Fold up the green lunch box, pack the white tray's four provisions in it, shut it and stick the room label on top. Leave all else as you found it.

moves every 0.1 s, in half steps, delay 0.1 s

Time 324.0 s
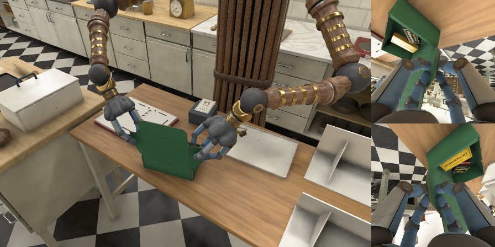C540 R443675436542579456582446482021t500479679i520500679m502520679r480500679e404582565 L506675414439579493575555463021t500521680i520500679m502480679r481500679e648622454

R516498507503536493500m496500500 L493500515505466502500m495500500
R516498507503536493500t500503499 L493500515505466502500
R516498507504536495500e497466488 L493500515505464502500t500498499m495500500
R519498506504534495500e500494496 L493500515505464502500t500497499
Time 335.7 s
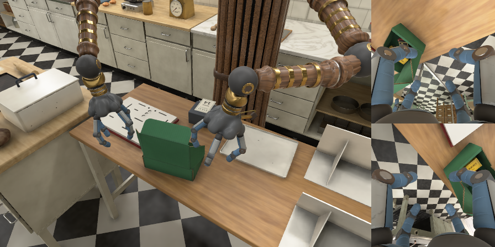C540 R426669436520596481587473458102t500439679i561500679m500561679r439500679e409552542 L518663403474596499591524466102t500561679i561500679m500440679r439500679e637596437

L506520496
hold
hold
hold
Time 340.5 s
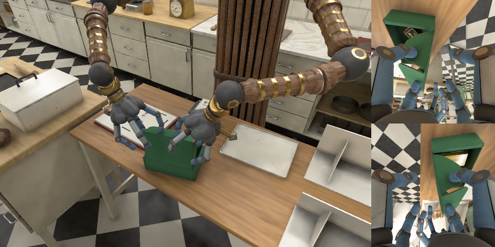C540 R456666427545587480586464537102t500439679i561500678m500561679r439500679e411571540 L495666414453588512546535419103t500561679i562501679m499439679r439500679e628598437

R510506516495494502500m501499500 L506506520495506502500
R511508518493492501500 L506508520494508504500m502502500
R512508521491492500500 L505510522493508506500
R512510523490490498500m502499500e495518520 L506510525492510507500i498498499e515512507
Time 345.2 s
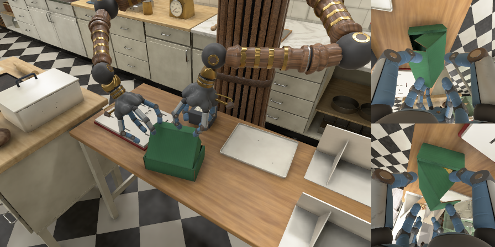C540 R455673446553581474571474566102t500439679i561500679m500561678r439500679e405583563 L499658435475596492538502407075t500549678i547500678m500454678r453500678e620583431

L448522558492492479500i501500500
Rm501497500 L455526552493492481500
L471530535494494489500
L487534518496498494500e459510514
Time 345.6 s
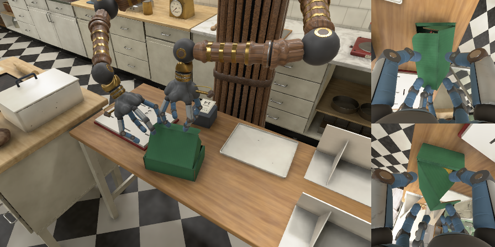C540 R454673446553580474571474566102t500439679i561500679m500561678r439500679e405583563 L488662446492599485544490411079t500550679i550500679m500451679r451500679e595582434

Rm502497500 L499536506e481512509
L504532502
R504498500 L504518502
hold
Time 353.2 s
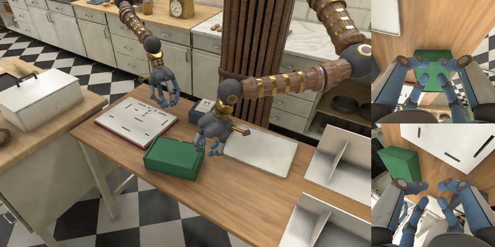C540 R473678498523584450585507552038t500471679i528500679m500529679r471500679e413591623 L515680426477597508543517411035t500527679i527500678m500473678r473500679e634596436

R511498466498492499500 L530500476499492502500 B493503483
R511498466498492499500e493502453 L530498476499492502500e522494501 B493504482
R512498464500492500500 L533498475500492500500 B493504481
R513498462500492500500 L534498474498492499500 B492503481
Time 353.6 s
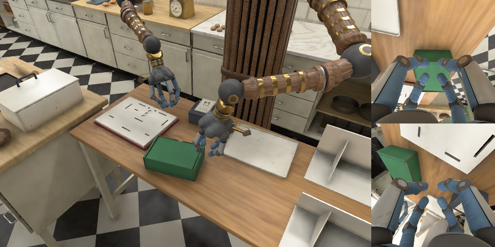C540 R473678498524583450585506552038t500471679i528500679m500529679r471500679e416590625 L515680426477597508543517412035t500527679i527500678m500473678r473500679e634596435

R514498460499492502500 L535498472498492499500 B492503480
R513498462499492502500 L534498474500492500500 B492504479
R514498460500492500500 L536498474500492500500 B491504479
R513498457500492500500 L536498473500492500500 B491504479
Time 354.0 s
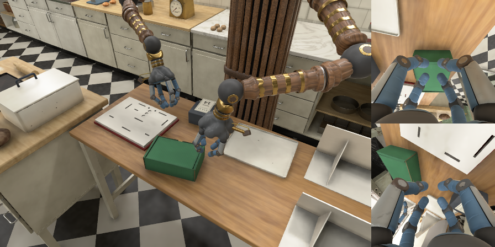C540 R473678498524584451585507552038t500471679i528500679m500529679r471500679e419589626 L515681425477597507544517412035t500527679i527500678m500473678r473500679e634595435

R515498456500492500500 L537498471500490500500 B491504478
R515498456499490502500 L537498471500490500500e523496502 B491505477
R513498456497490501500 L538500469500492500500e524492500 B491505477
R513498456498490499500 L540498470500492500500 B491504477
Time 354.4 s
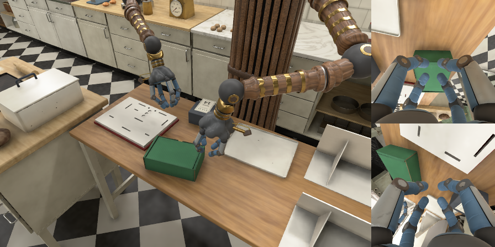C540 R474678498524584451585507552038t500471679i528500679m500529679r471500679e423588626 L516680425477597507544517412035t500527679i527500678m500473678r473500679e635595434

R514498454500492500500 L540498470500490500500 B491504476
R514498454500492500500 L540498470500490500500 B491505476
R514498454500490500500 L540500470500490500500 B490505476
R515498452500490500500 L541500468498490499500 B490504476
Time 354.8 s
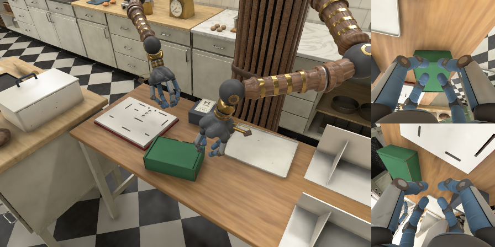C540 R474678497524584451585506552038t500471679i528500679m500529679r471500679e429587628 L516681425477597508544517412035t500527679i527500678m500473678r473500679e635595434

R516498455497490501500 L541498468498490499500 B490504475
R514498454497490501500 L541496468500490500500e526492501 B490505475
R514498454500490500500 L540498470500490500500 B490505475
R515498452500490500500 L541498468500490500500 B490505475
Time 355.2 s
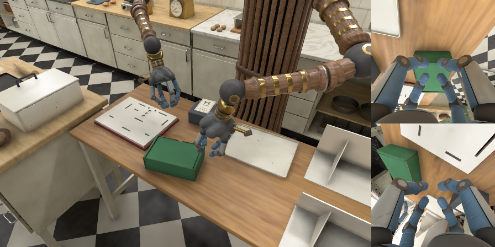C540 R474678497524583450585507553038t500471679i528500679m500529679r471500679e436587630 L516680425477597507544517412035t500527679i527500678m500473678r473500679e635594433

R515498452500490500500 L541500468501490498500 B490505475
R514498454499490502500e502500442 L541498468500490500500 B491505476
R514498454499492502500e502500442 L540498470500490500500 B491504476
R514498454498492499500e504504447 L540498470500490500500 B490504476
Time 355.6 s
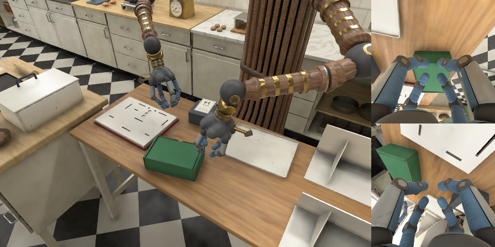C540 R474678497524584451585507553038t500471679i528500679m500529679r471500679e443587630 L517681425477597507544517412035t500527679i527500678m500473678r473500679e636594433

R513498456498490499500 L539498472498490499500 B490505475
R515496456499490502500 L539496472498490499500 B491505476
R515498456499490502500 L539498472500490500500 B491504476
R513500456500492500500 L537498471500490500500e525496503 B490504477
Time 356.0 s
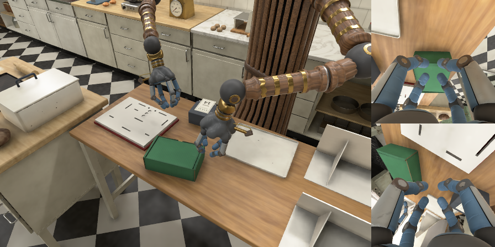C540 R474677497524584451585507553038t500471679i528500679m500529679r471500679e451588631 L517681425477597507544517412035t500527679i527500678m500473678r473500679e636594432

R513498457500492500500 L536498473500490500500e523496502 B490505477
R516498459500492500500 L536496473500490500500e523496502 B491504477
R514498458497492501500 L536498473500492500500 B492504478
R512498459497492501500 L534496474498492499500 B492504479
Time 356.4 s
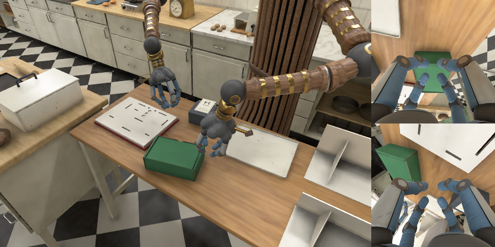C540 R474678497524584451585506553038t500471679i528500679m500529679r471500679e459589632 L517681425477597507544517412035t500527679i527500678m500473678r473500679e636593431

R511498461500492500500e508504449 L534498474498492499500 B492504479
R513498462500492500500e507500446 L536498474500492500500 B492504479
R512498464499492502500e508502453 L535498476500492500500 B492504480
R514498465499492502500e510506454 L532496477500492500500 B492504481
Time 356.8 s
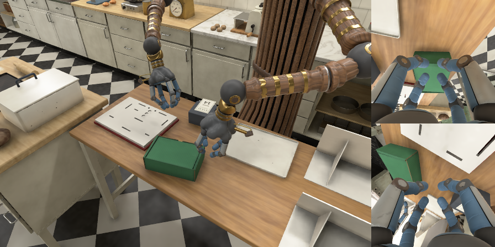C540 R474678496524584451585506553038t500471679i528500679m500529679r471500679e467590632 L517681425477597507544517412035t500527679i527500678m500473678r473500679e636593431

R513496466500492500500e510508454 L530496478500492500500 B492503482
R510498467500494500500e510506454 L530498478500492500500 B493503482
R509498469500494500500e511506457 L529498480500492500500 B493503482
R511498470497494501500e509506460 L526498481498494499500 B493503483
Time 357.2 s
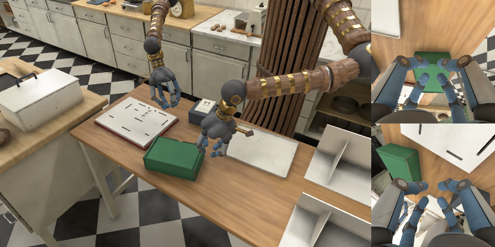C540 R474678496524584451585506553038t500471679i528500679m500529679r471500679e474591631 L517681425476597507545517412035t500527679i527500678m500473678r473500679e637593430

R510498472497494501500 L526498481498494499500 B494503485
R510496474500494500500 L527496484500494500500 B494503486
R510498474500494500500 L525498483500494500500 B494503486
R510500478500496500500 L523498484500494500500 B495502486
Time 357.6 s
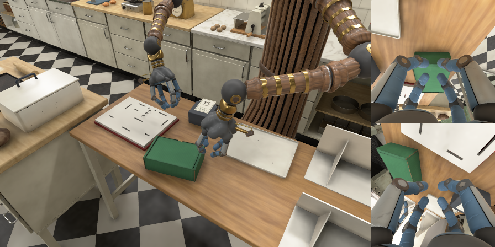C540 R475678496525583451585506553038t500471679i528500679m500529679r471500679e480591630 L518681425477597507545517412035t500527679i527500678m500473678r473500679e637592430

R507496479499496502500 L520498485 B495502487
R505496480499496502500 L518498489500496500500 B495502489
R508498482500496500500 L518498490500496500500 B496502490
R509498484500496500500 L518496490500496500500 B497502491
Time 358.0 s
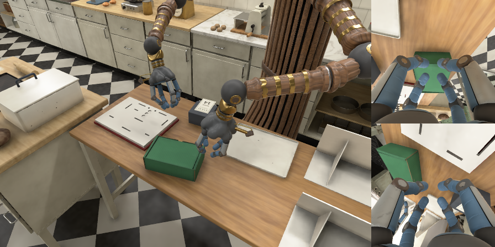C540 R474678496524583451585507553038t500471679i528500679m500529679r471500679e485592629 L518681425476597507544517412035t500527679i527500678m500473678r473500679e637592430

R507498485500496500500e506496472 L515498491500496500500 B497502491
R505498489 L512498492 B497501492
R504498491499498502500 L511498494498498499500 B497501494
R505498494 L511496496498496499500e497492497 B498501495
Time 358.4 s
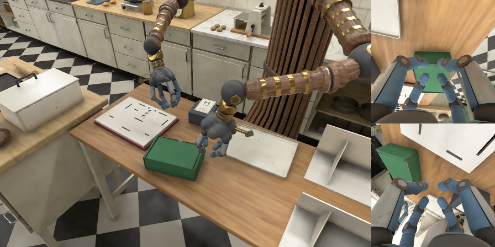C540 R474678496524584451585506553038t500471679i528500679m500529679r471500679e489592628 L517681425477597507544517412035t500527679i527500678m500473678r473500679e637592430

R505496494500498500500 L511496496 B498501495
R502496495 L506498496 B498501496
L504498500
R504498500
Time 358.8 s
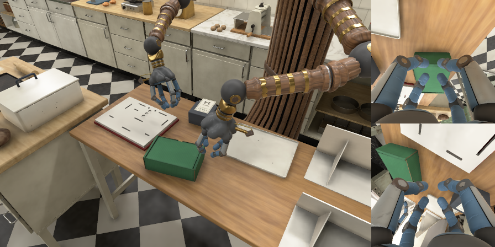C540 R474678496524584451585506553038t500471679i528500679m500529679r471500679e491592627 L518681425477597507544517412035t500527679i527500678m500473678r473500679e636591429

hold
L501498503
hold
hold
R519496515498504505500
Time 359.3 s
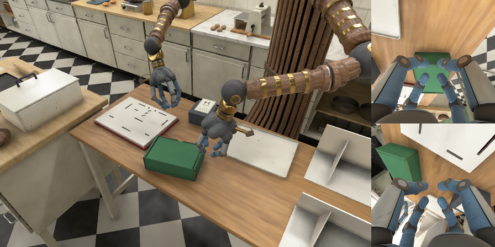C540 R475678496524584451585506553038t500471679i528500679m500529679r471500679e491592627 L518681424477597507544517412035t500527679i527500678m500473678r473500679e637591429

R539494531493508510500
R552490545492512514500
R562490552491516516500e483476576
R567492552489514515500e488478569
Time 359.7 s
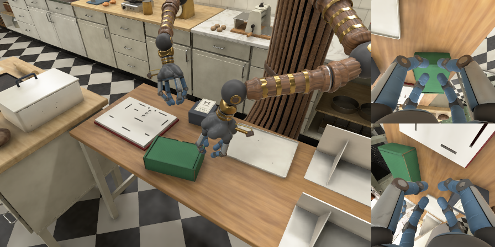C540 R481677501515583447587514547038t500471679i528500679m500529679r471500679e488590639 L518681424477597507544517412035t500527679i527500678m500473678r473500679e637591429

R562496548489512515500e494486557
R559500544492512514500e504512550
R560502547492514514500
R565506551491514516500
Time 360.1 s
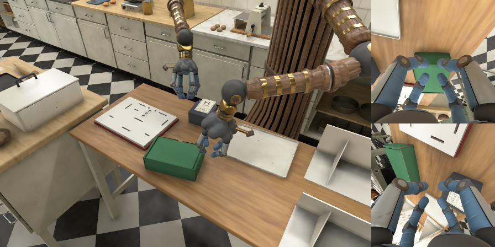C540 R496676513498579439589530535038t500471679i528500679m500529679r471500679e487588654 L518681424477597507544517412035t500527679i527500678m500473678r473500679e637591429

R568510553491514516500
R571516556491512516500
R571522556492512514500
R571530556492512512500
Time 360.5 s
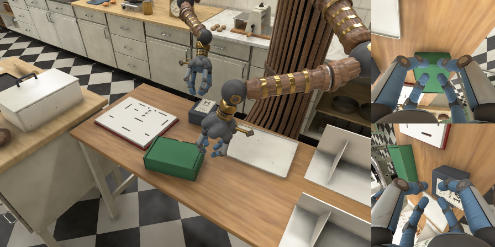C540 R510678524483573434588542523038t500471679i528500679m500529679r471500679e496607669 L518681425477597507544517412035t500527679i527500678m500473678r473500679e637591429

R569534555492512512500
R568534553492512514500e583582550
R564532548494510513500e576568541
R549526537496508509500e555546529
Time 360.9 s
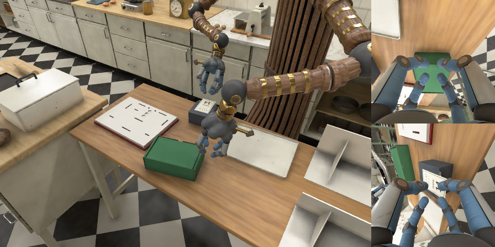C540 R525685536470566431585551512038t500471679i528500679m500529679r471500679e513626682 L518681424477597507544517412035t500527679i527500678m500473678r473500679e636591429

R532518526498504505500e534526517
R516510514e515512505
Re503502499
hold
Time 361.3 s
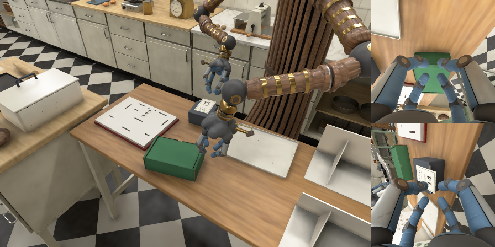C540 R530688540466564431583554509038t500471679i528500679m500529679r471500679e522633687 L518681424477597507544517412035t500527679i527500678m500473678r473500679e636591429

hold
hold
hold
R502498505
hold
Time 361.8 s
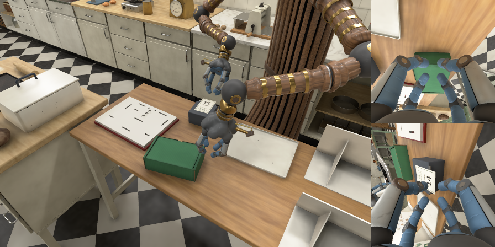C540 R530688540466564431584554509038t500471679i528500679m500529679r471500679e522633687 L518681425477597507544517412035t500527679i527500678m500473678r473500679e636591429

R500500504
hold
hold
R502502501
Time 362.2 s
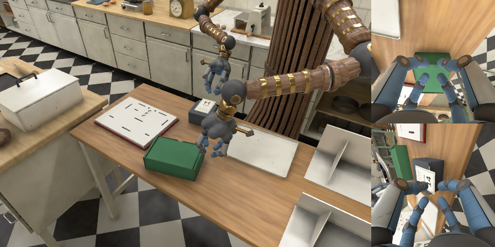C540 R530688541466564431584554510038t500471679i528500679m500529679r471500679e522632688 L518681424477597507544517412035t500527679i527500678m500473678r473500679e636591429

R498518495500502500500
R494534484
R490536478
R489530475
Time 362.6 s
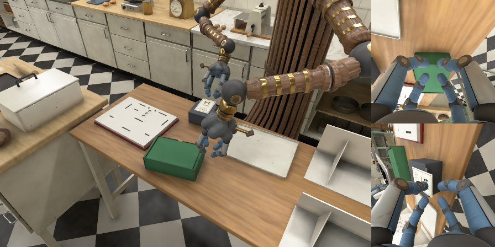C540 R529693538466564432584554509038t500471679i528500679m500529679r471500679e523634686 L518681425477597507544517412035t500527679i527500678m500473678r473500679e636591429

R488518477
R488506477
R490500478
R491498481
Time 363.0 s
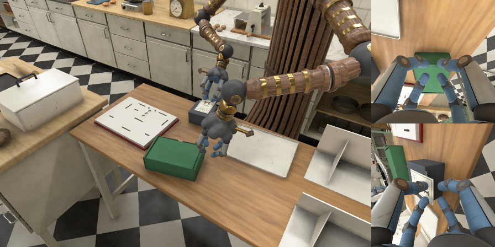C540 R526697532466565432584554509038t500471679i528500679m500529679r471500679e523636680 L518681424477597507544517412035t500527679i527500678m500473678r473500679e636591429

R494496489
R498494499
hold
hold
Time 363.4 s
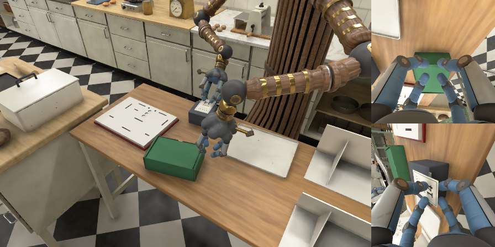C540 R525696530466565432584554509038t500471679i528500679m500529679r471500679e522636677 L518681424477597507544517412035t500527679i527500678m500473678r473500679e636591429

hold
Rt500503500i496500500m500498500r504500500
Rt500505500i494500500m500495500r506500500
Rt500505500
Rt500505500i494500499m500495500r506500499
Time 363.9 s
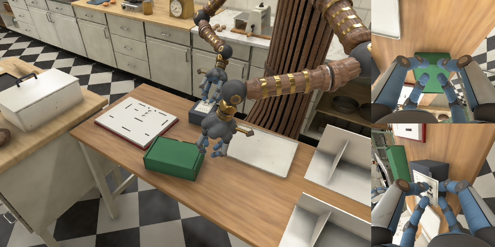C540 R525696530466564432584554509032t500474679i525500679m500526679r475500679e522636678 L518681424477597507544517412035t500527679i527500678m500473678r473500679e636591429

Rt500505500i494500500m500495500r506500500
Rt500505500i494500500m500495500r506500500
Rt500505500i495500500m500495500r505500500
Rt500505500i494500500m500495500r506500500
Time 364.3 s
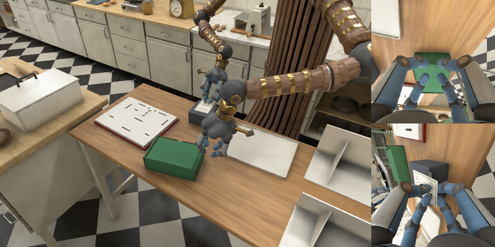C540 R525696530466564432584554509020t500480679i518500679m500521679r481500679e522636678 L518681424477597507544517412035t500527679i527500678m500473678r473500679e636591429

Rt500505500i494500499m500495500r501501499
Rt500505500i499500499m500494500
Rm500494500
Rt500502499i496500498m500497498r504501499
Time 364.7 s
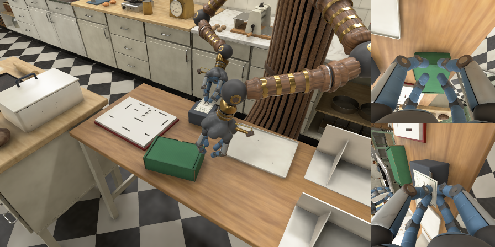C540 R525696530466564431584554509011t500485680i515501680m500516680r482500679e522636678 L518681424477597507544517412035t500527679i527500678m500473678r473500679e636591429

Rt500505497i491499496m500494495r508500497
R501502503500500500500t500508495i487499494m500490493r512500494
Rt500509495i486499493m500489493r513501493
hold
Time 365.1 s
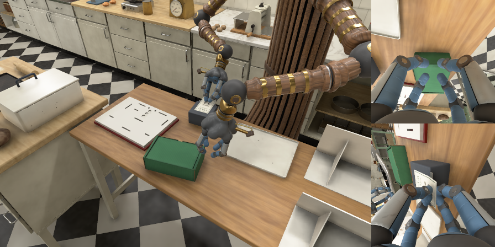C540 R524695529465564431583555509007t500486679i512501678m500513678r486498678e522636678 L518681424477597507544517412035t500527679i527500678m500473678r473500679e636591429

Rm500491495
hold
hold
R502492501
R501478498
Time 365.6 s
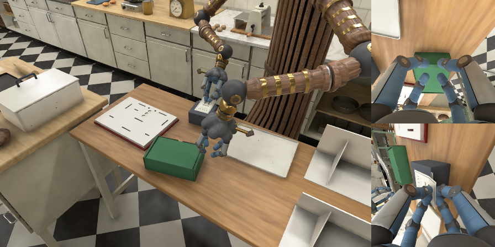C540 R524695529465563431583555508006t500486679i511500678m500512677r486498678e522637678 L518681424477597507544517412035t500527679i527500678m500473678r473500679e636591429

R502468496
R500460496t500505497i493500496m501493497r506501497e492494490
R497456492t500504497i494501496m501495497r505501497
R498448490t500503498i494500497
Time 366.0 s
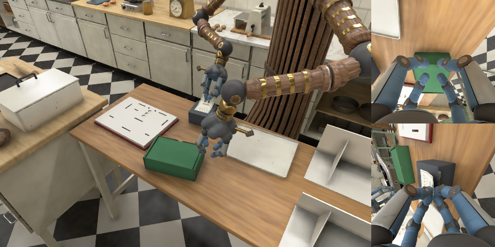C540 R524689528465564432583554509004t500488678i510500677m499512677r488499677e520635677 L518681424477597507544517412035t500527679i527500678m500473678r473500679e636591429

R499436493m501495497
R496430494499498502500
R485440471497496501500r505500497
R473458444497496501500
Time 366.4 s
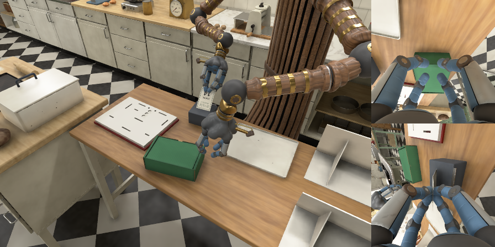C540 R523676526466564431583555509004t500488678i510500678m499512677r488499677e515631674 L518681424477597507544517412035t500527679i527500678m500473678r473500679e636591429

R464480429497496501500
R463494422497496501500t500505498i493501496m501494497r506501497e485494436
R461500421497496503500t500505497i492501495m501493496r507501496e488494433
R461500421495496502500t500506496i491501494m501492495r508501495
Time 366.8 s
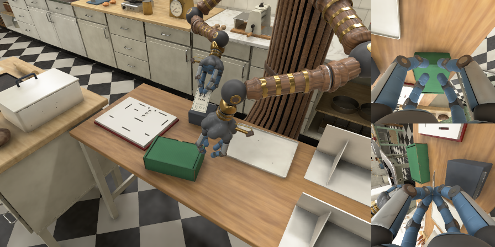C540 R516671513467563430583555511004t500488678i510500678m499512677r488499677e510628661 L518681424477597507544517412035t500527679i527500678m500473678r473500679e636591429

R461500421496496500500
R461502421497496501500t500505497i491500495r508501496
R459502420497496503500
R459502420495496502500
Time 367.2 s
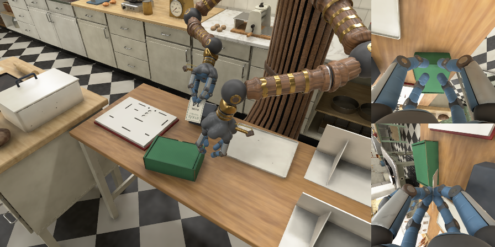C540 R507671492470562428582555513004t500488677i510501677m499512677r488499676e506624645 L518681425477597507544517412035t500527679i527500678m500473678r473500679e636591429

R459500420495496502500
R460500423
R460500423497496501500
R461500421497496503500
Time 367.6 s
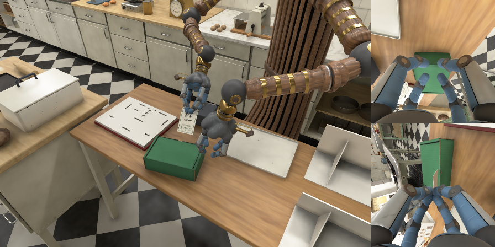C540 R498672473471560426581556514004t500488678i510500677m499512677r488499677e504618629 L518681424477597507544517412035t500527679i527500678m500473678r473500679e636591429

R458502422497496503500
R460502423497496501500
R461500425497496501500
R464502433497496503500r509501495
